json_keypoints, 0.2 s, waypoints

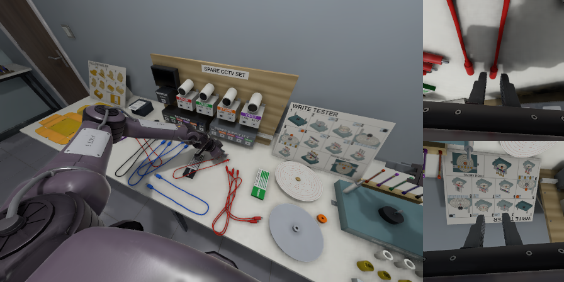R 554 -362 315, 76 20 -62, -26 97 0, 26. L 619 175 26, 45 -44 -78, 69 72 0, 21. Base. Head 24 46. Camera 129 31 658, 63 28 -72, 41 -91 0
{"right": {"points": [462.5, -385.7, 389.0, 559.6, -384.0, 314.9, 547.8, -339.3, 314.9]}, "left": {"points": [564.6, 227.6, 118.7, 633.2, 189.7, 25.6, 605.0, 160.4, 25.6]}, "base": [0.0, 0.0, 0.000], "head": [0.417, 0.804]}

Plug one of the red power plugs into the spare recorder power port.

{"right": {"points": [462.0, -385.4, 389.3, 559.2, -383.6, 315.2, 547.4, -338.9, 315.2]}, "left": {"points": [564.5, 226.7, 111.8, 633.3, 188.8, 18.9, 605.0, 159.5, 18.8]}}
